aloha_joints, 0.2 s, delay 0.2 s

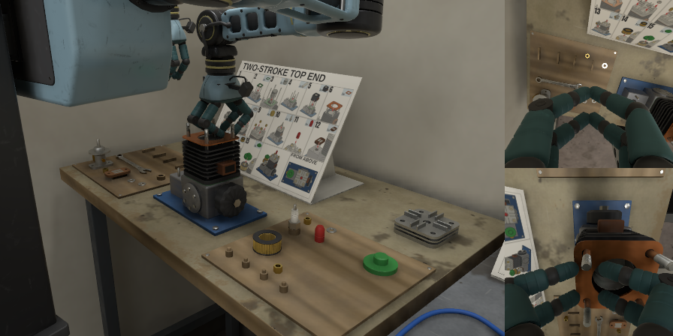R joints 80 11 -96 94 -101 83 96, 399 40 149, 0 0 -100, -98 20 0, 19, tips 19 -18 109, 19 17 109, -19 18 109, -19 -18 109. L joints 100 58 -102 97 -85 86 -52, 497 293 244, 0 0 -100, 0 -100 0, 0, tips 19 7 129, 19 -4 128, -19 -5 128, -19 6 128. Torso joints 841. Base. Camera -278 -561 412, 74 57 -34, 61 -79 0
[1.745, 1.019, -1.785, 1.689, -1.491, 1.495, -0.910, 0.00, 0.019, 0.007, 0.129, 0.019, -0.004, 0.128, -0.019, -0.005, 0.128, -0.019, 0.006, 0.128, 1.398, 0.183, -1.677, 1.641, -1.755, 1.446, 1.678, 0.17, 0.019, -0.018, 0.109, 0.019, 0.017, 0.109, -0.019, 0.018, 0.109, -0.019, -0.018, 0.109, 0.841, 0.000, 0.000, 0.000]

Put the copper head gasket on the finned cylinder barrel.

[1.746, 1.019, -1.785, 1.690, -1.491, 1.495, -0.910, 0.00, 0.019, 0.004, 0.128, 0.019, 0.000, 0.126, -0.019, -0.001, 0.126, -0.019, 0.002, 0.126, 1.384, 0.181, -1.691, 1.633, -1.770, 1.431, 1.677, 0.03, 0.019, -0.014, 0.108, 0.019, 0.012, 0.106, -0.019, 0.011, 0.106, -0.019, -0.012, 0.106, 0.841, 0.000, 0.000, 0.000]
